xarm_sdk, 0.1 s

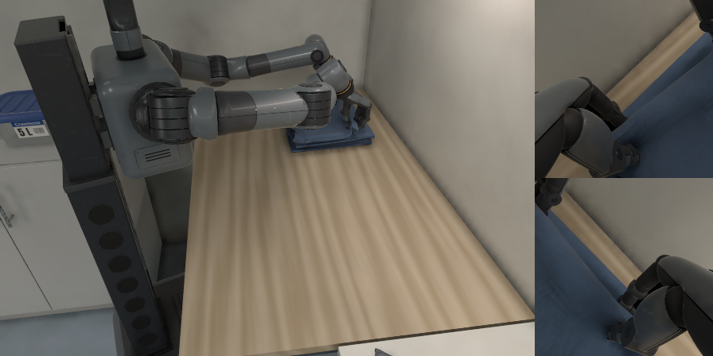R 698 35 60, -4 0 -100, 100 -7 -4, 6, tips 18 30 124, 24 54 125, 6 52 127, -13 50 122. L 750 202 62, -4 2 -100, -91 42 5, 6, tips 17 -30 124, 24 -53 124, 6 -51 126, -13 -49 121. Base. Camera -18 -954 705, 30 75 -58, 92 -40 -4
right.set_servo_cartesian([697.6, 34.8, 60.0, -177.6, 0.0, 85.7])
right.set_gripper_position(53)
right.move_thumb(18.0, 30.2, 124.2)
right.move_index(24.1, 53.7, 125.1)
right.move_middle(5.6, 51.7, 126.8)
right.move_ring(-12.8, 49.8, 122.0)
left.set_servo_cartesian([749.8, 202.3, 61.6, 177.3, 0.1, -115.0])
left.set_gripper_position(53)
left.move_thumb(17.1, -29.6, 124.1)
left.move_index(24.0, -53.1, 124.4)
left.move_middle(5.6, -51.1, 126.0)
left.move_ring(-12.7, -48.9, 121.1)
base.move(0.0, 0.0, 0.0)

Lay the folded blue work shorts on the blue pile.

right.set_servo_cartesian([706.7, 32.7, 54.8, -177.6, 0.0, 85.7])
right.set_gripper_position(0)
right.move_thumb(20.5, 61.5, 112.0)
right.move_index(23.1, 36.0, 117.2)
right.move_middle(5.6, 39.0, 120.1)
right.move_ring(-13.0, 47.9, 120.8)
left.set_servo_cartesian([758.9, 200.3, 55.4, 177.3, 0.1, -115.0])
left.set_gripper_position(0)
left.move_thumb(20.4, -61.2, 111.9)
left.move_index(23.1, -38.6, 118.2)
left.move_middle(5.6, -39.3, 119.8)
left.move_ring(-12.9, -47.5, 120.5)
